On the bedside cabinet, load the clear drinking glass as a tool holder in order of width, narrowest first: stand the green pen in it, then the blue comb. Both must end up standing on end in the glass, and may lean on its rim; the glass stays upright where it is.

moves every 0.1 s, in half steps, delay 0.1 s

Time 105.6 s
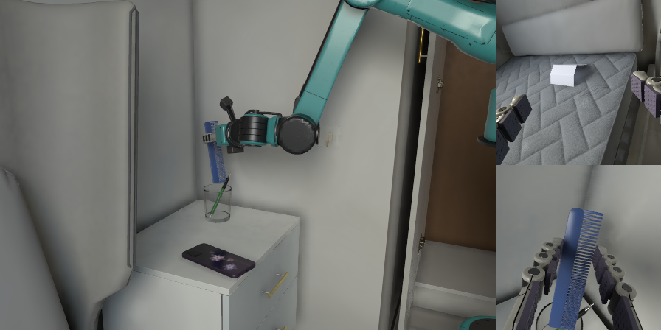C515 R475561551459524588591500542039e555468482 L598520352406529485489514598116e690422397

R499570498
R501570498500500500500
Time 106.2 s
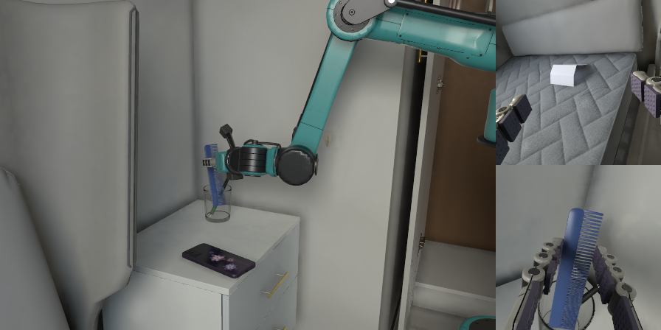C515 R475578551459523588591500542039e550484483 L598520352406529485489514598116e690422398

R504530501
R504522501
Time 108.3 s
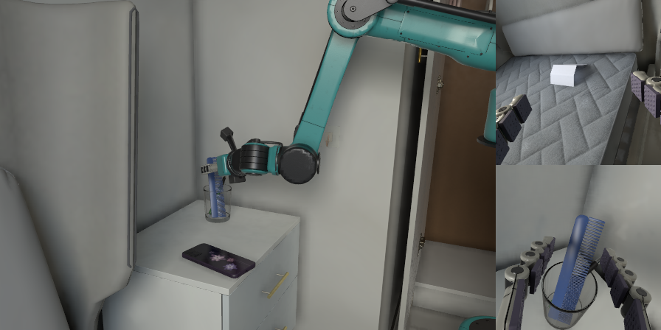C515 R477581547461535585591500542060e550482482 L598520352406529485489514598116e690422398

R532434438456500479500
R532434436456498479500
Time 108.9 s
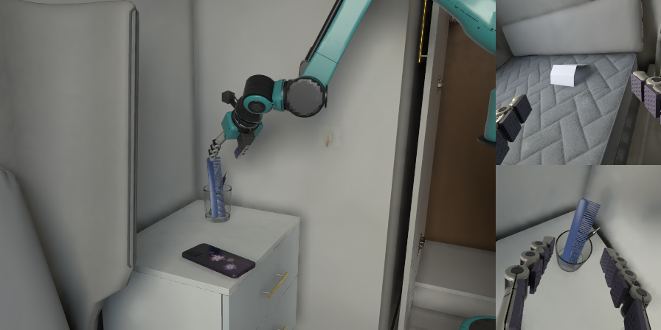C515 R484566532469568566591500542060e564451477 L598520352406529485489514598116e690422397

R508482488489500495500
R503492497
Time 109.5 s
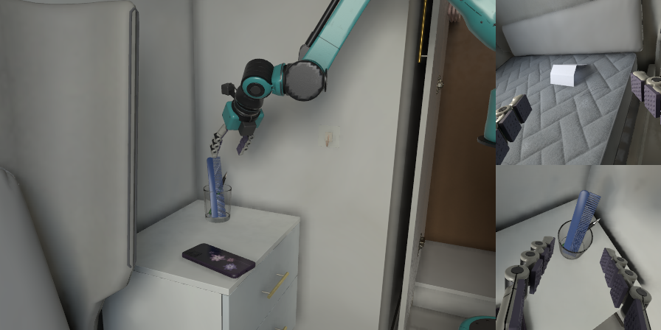C515 R485563530472574561591500542060e568445477 L598520352406529485489514598116e690422398

hold
hold
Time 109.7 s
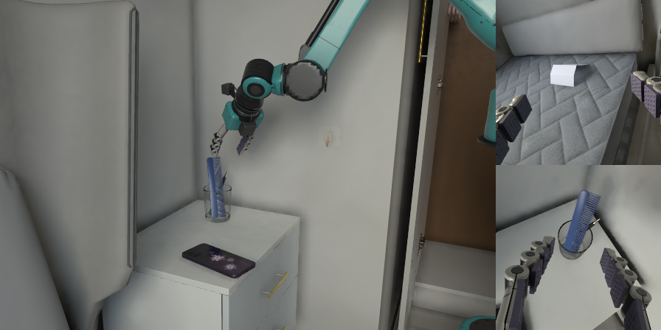C515 R485563530472574561591500542060e568445477 L598520352406529485489514598116e690422398

hold
hold
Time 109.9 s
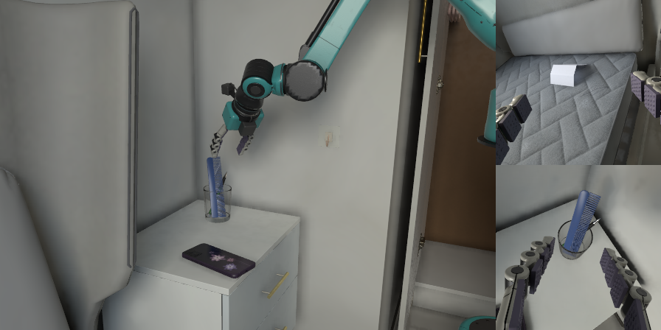C515 R485564530472574561591500542060e568445477 L598520352406529485489514598116e690422398

hold
hold
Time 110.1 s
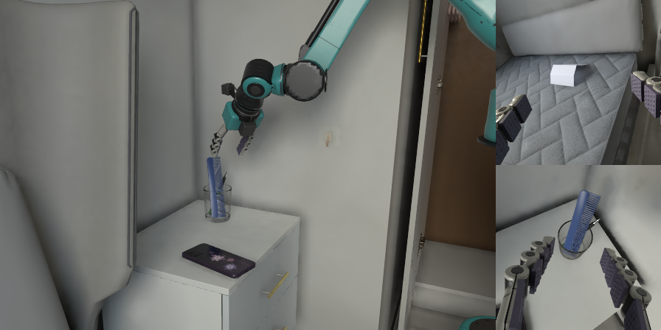C515 R485564530472574561591500542060e568445477 L598520352406529485489514598116e690422398

done
